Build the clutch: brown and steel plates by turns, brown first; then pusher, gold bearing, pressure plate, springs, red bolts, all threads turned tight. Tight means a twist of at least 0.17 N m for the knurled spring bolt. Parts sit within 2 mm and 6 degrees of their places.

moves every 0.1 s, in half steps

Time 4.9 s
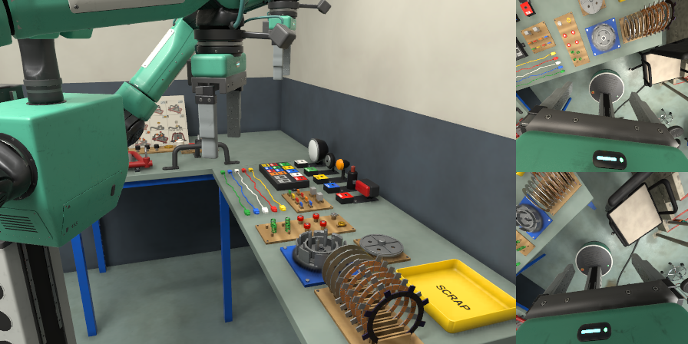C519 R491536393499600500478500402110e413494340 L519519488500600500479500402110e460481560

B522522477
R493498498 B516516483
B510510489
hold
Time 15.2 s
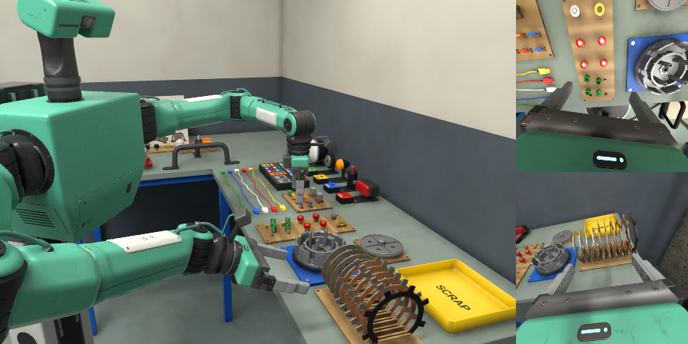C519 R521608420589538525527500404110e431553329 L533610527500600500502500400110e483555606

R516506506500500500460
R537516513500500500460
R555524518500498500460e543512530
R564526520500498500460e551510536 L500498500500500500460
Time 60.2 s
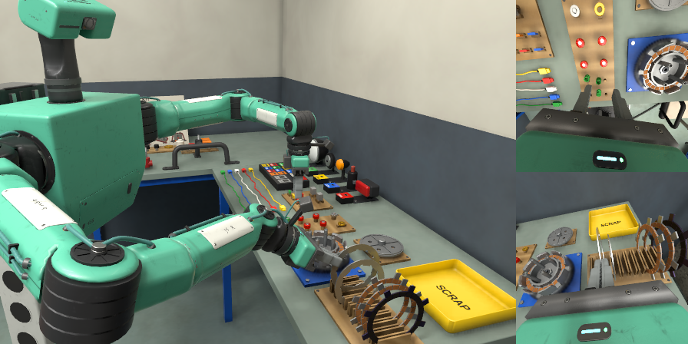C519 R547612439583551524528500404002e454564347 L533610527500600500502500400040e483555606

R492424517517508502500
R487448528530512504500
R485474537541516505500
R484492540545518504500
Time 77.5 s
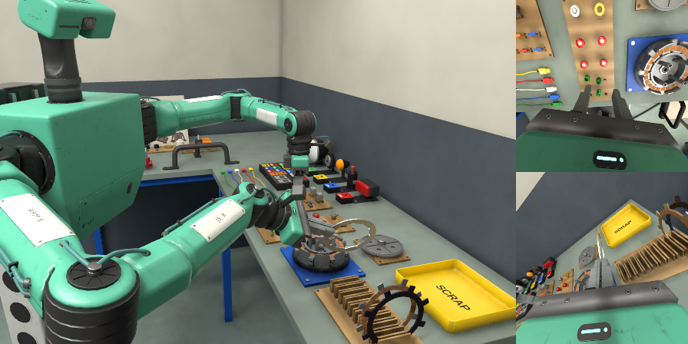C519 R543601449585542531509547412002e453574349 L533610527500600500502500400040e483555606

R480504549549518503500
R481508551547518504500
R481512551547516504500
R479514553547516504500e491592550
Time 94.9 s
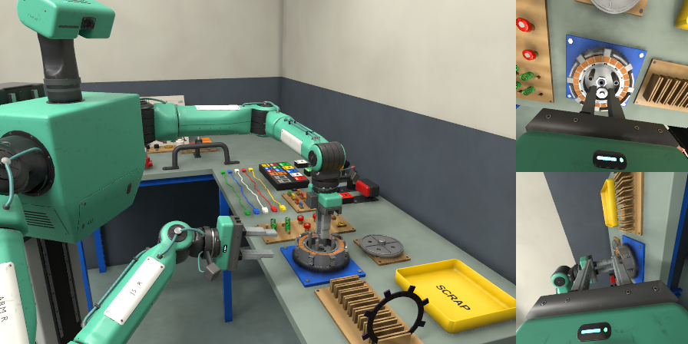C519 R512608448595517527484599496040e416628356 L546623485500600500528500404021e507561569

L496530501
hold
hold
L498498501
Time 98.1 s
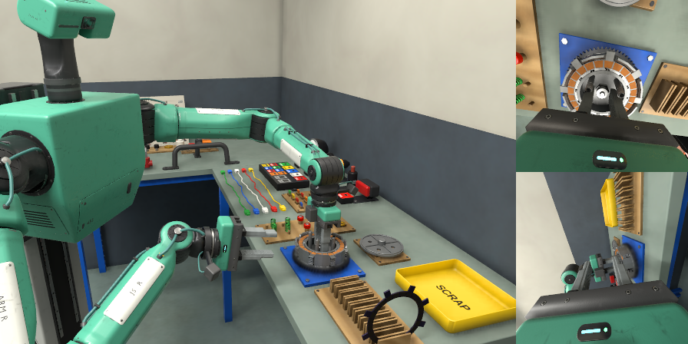C519 R511608448595517527484599496040e416628356 L546631485500600500528500404029e506565569

L498470499
L498446501
L499428504
L507432517500500500509
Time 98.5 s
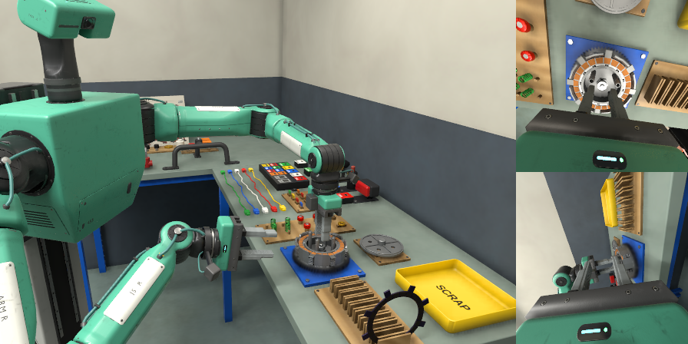C519 R511608448595517527484599496040e416628356 L546623485500600500528500404029e506561570

L521456546
L533482574e484486540
L538496587
L540502591
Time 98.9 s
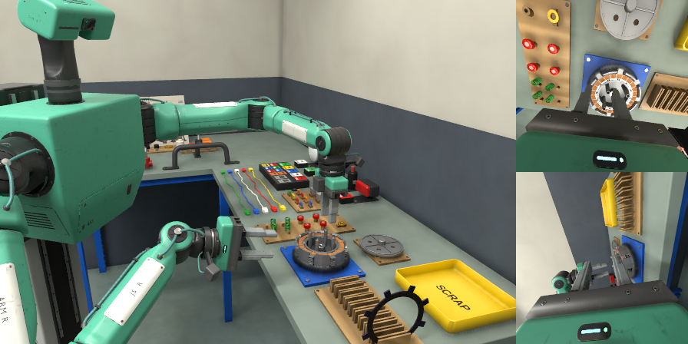C519 R511608448595517527484599496040e417629356 L553616500500600500528500404038e503558579

L539502589
L538508587
L538520585502500499500e483504528
L537530581e487506520
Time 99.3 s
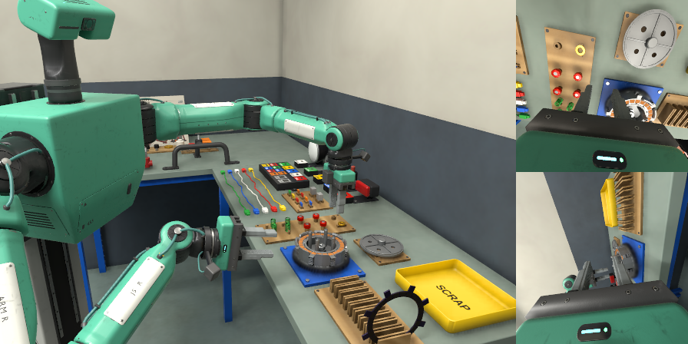C519 R511608448595517527484599496040e416628356 L562618519500600500528500404038e498559587

L533542576e490514515
L529550567
L523540552
L513526534
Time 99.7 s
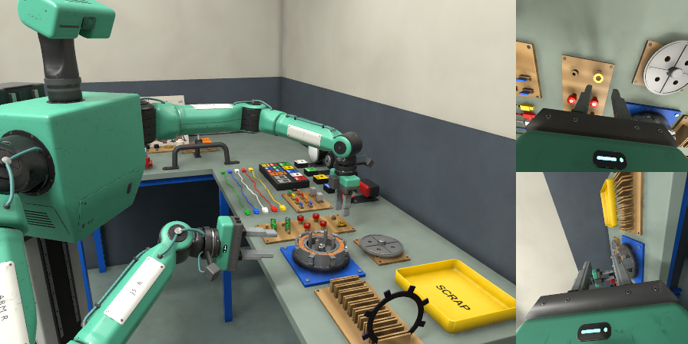C519 R511608448595517527484599496040e416628356 L569627533500600500528500404038e496562591

L504512515
hold
hold
hold
hold
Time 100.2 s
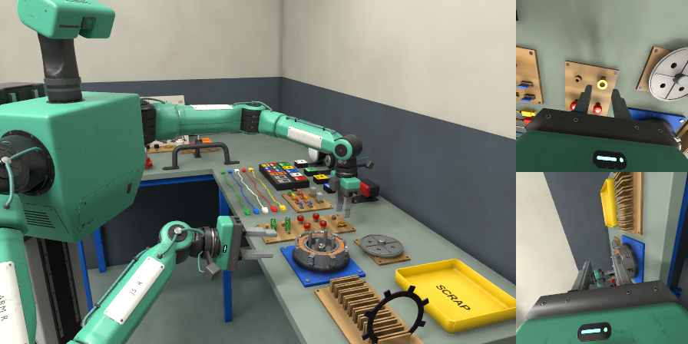C519 R511608448595517527484599496040e416628356 L570630536500600500528500404038e496563591

L497496497
hold
hold
hold
L498514499
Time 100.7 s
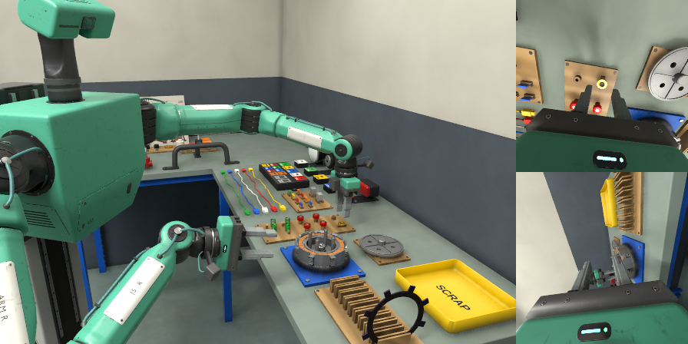C519 R511608448595517527484599496040e416628356 L570630536500600500528500404038e496563591

L498532499
L498540499
L498534499
L498518499
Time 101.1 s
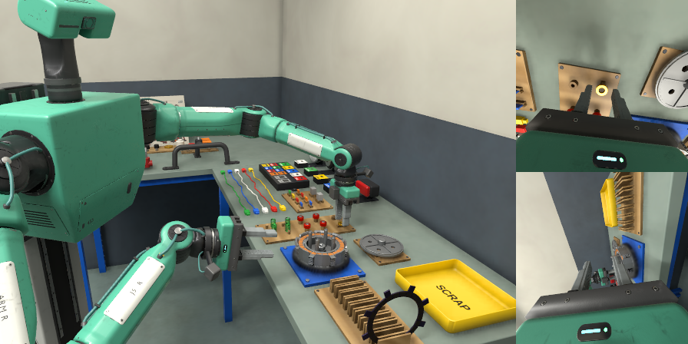C519 R512608448595517527484599496040e416628356 L570638536500600500528500404038e496567590

hold
hold
L498496499500500500462
hold
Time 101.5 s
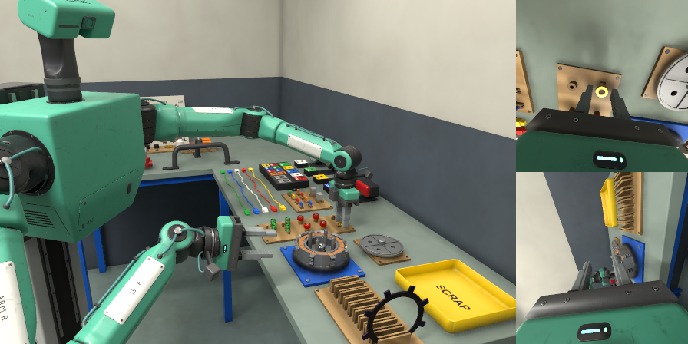C519 R511608448595517527484599496040e416628356 L570639536500600500528500404024e496567590

hold
hold
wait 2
L498474499
L498446499e501478502
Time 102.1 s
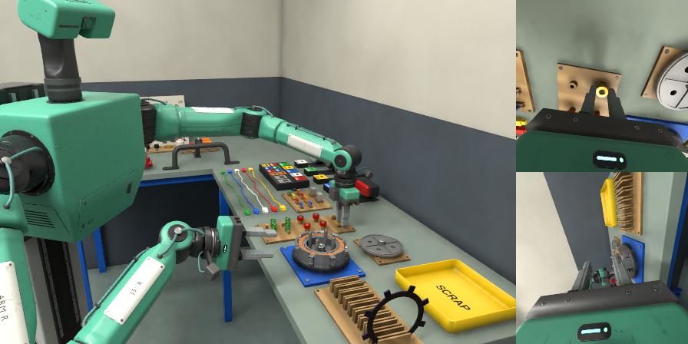C519 R512608448595517527484599496040e416628356 L570637536500600500528500404023e496566590

L497420497e499464504
L491408490e501466502
L482418465e508470492
L470442438
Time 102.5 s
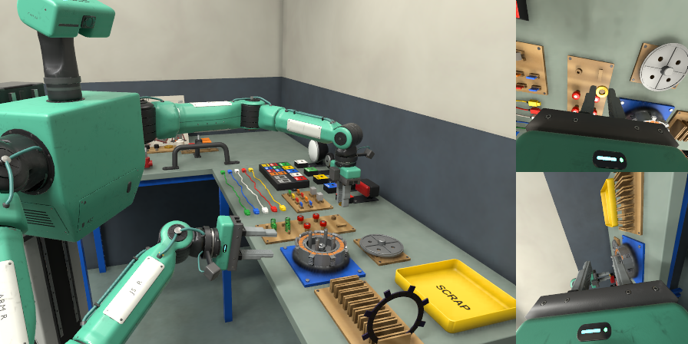C519 R511608448595517527484599496040e416628356 L569621534500600500528500404023e496559591

L461466417
L456482408
L454490407
L454492407e522496461
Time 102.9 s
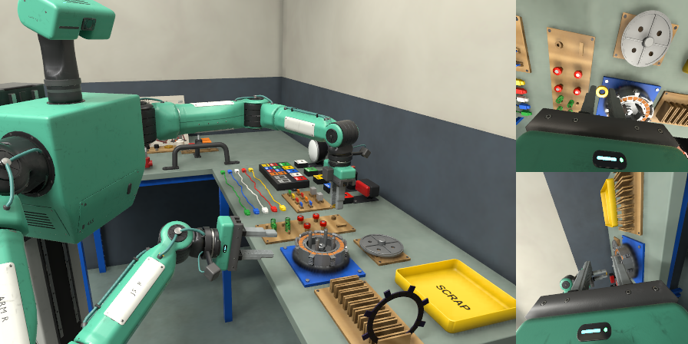C519 R511608448595517527484599496040e417628356 L559614513500600500528500404023e500558585

L454492407e523494456
L453492405e525500449
L454494407e526500445
L458500414
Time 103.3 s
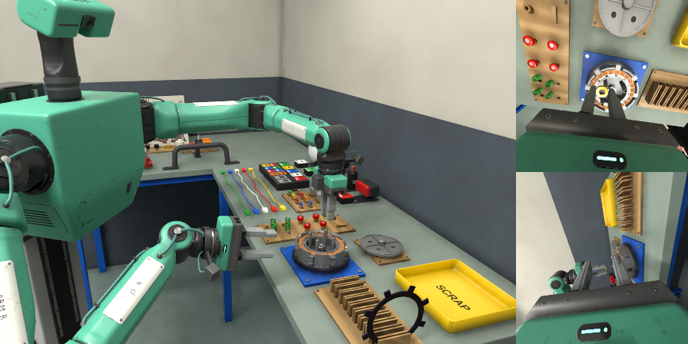C519 R511608448595517527484599496040e416628356 L550613495500600500528500404023e505557574

L472526443
L487552477
L495562495
L498552501
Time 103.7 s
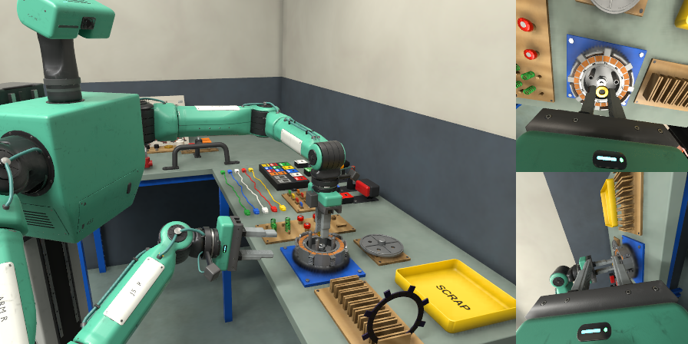C519 R511608448595517527484599496040e416628356 L545621485500600501528501404023e507562569

L498530501
hold
hold
hold
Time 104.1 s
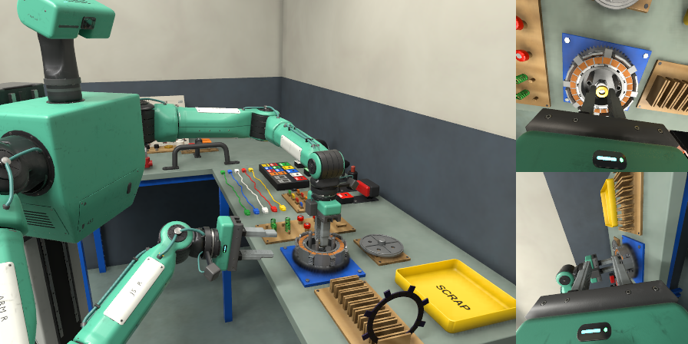C519 R511608448595517527484599496040e416628356 L545627485500600500528500404023e507564569

hold
hold
hold
L499498502
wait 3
L498500501
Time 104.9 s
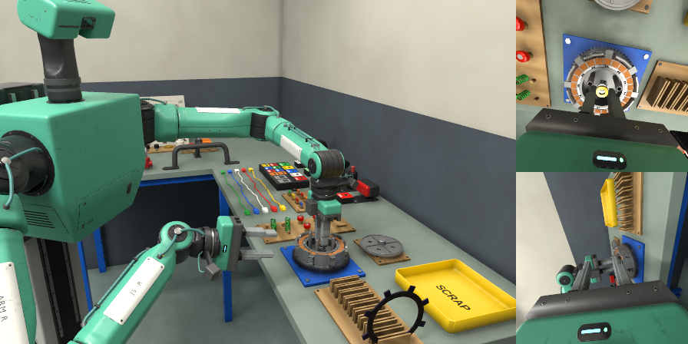C519 R511608448595517527484599496040e416628356 L546627485500600500528500404023e506564569

L498504501
L498506501
L498508501
L498506499499500498510
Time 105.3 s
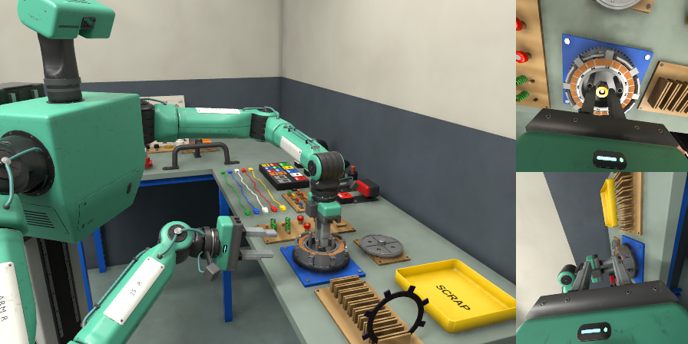C519 R511608448595517527484599496040e416628356 L546629485500600500528500404023e506565569

L498500499499500498507
hold
L498498501
L498496501
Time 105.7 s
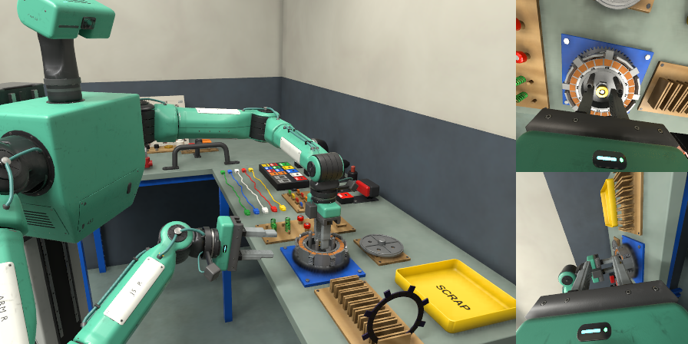C519 R511608448595517527484599496040e416628356 L546629485501600500528500404030e506565570

L498494501
L498490499
L498488499e503488495
L498490499e503488495
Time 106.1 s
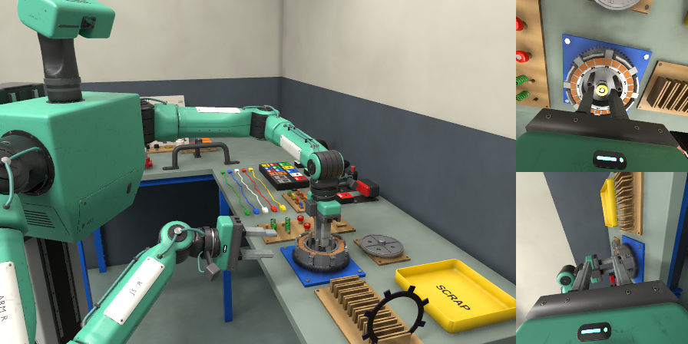C519 R511608448595517527484599496040e416628356 L546627485501600500528500404030e506563570

Le502502493
hold
L498500501500500500482
hold
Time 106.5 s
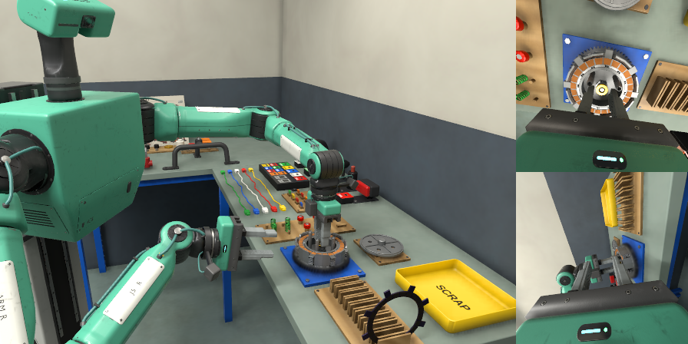C519 R511608448595517527484599496040e416628356 L546627485501600500528500404020e506563569

hold
hold
L498500501
L498504501
L498506501
